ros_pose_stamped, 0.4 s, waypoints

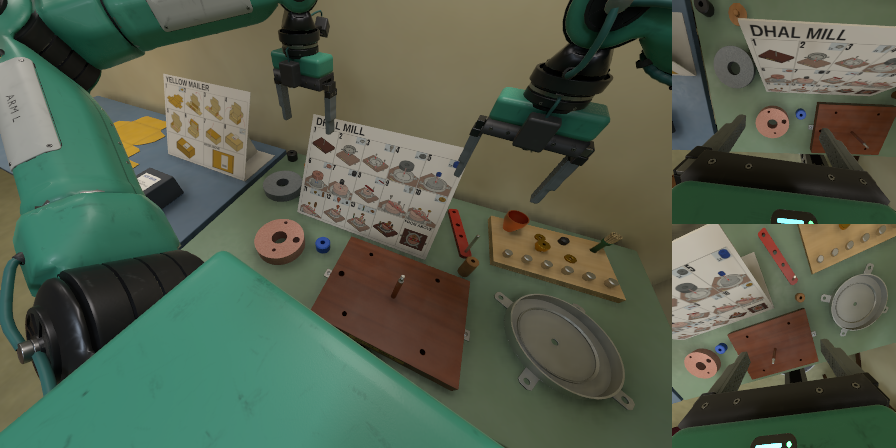R 501 -12 318, 0 0 -100, -1 -100 0, 104. L 492 370 320, 0 0 -100, 0 -100 0, 109. Base. Camera 119 45 549, 53 36 -76, 56 -83 0
right_pose: {position: {x: 0.5010, y: -0.0122, z: 0.3180}, orientation: {x: 1.000, y: -0.005, z: -0.001, w: 0.001}}
right_gripper: {position: 0.1042}
left_pose: {position: {x: 0.4925, y: 0.3700, z: 0.3197}, orientation: {x: 1.000, y: 0.000, z: -0.001, w: 0.001}}
left_gripper: {position: 0.1088}
base: {forward: 0.0000, left: 0.0000, turn_left: 0.000}

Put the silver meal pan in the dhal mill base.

right_pose: {position: {x: 0.5076, y: -0.0703, z: 0.2540}, orientation: {x: 0.998, y: -0.060, z: -0.001, w: 0.002}}
right_gripper: {position: 0.0242}
left_pose: {position: {x: 0.4124, y: 0.3953, z: 0.3174}, orientation: {x: 1.000, y: 0.000, z: -0.001, w: 0.002}}
left_gripper: {position: 0.0649}
base: {forward: 0.0001, left: 0.0000, turn_left: 0.000}
